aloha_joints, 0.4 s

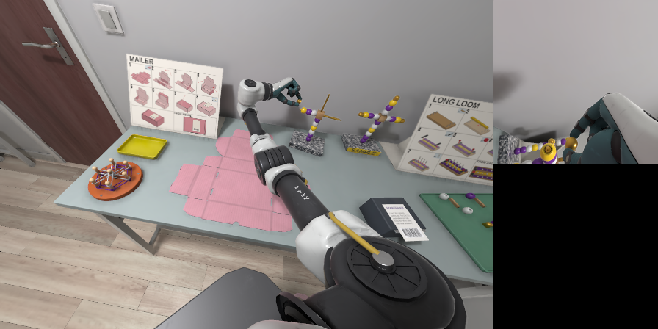R joints 67 24 36 -75 -87 37, 533 -627 207, -63 -63 -45, 39 -76 51, 6, tips 15 32 124, 16 61 125, 6 44 66, -10 41 59, -22 40 54. Torso joints 222. Base. Head -35 41. Camera 135 -53 534, 50 -43 -75, -57 -81 9
[1.164, 0.411, 0.632, -1.301, -1.518, 0.641, 0.06, 0.015, 0.032, 0.124, 0.016, 0.061, 0.125, 0.006, 0.044, 0.066, -0.010, 0.041, 0.059, -0.022, 0.040, 0.054, 0.222, 0.000, 0.000, 0.000, -0.619, 0.721]

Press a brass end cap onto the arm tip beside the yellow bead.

[1.167, 0.391, 0.559, -1.340, -1.508, 0.664, 0.00, 0.015, 0.035, 0.123, 0.016, 0.057, 0.124, 0.006, 0.045, 0.066, -0.010, 0.041, 0.059, -0.021, 0.040, 0.054, 0.222, 0.000, 0.000, 0.000, -0.621, 0.722]
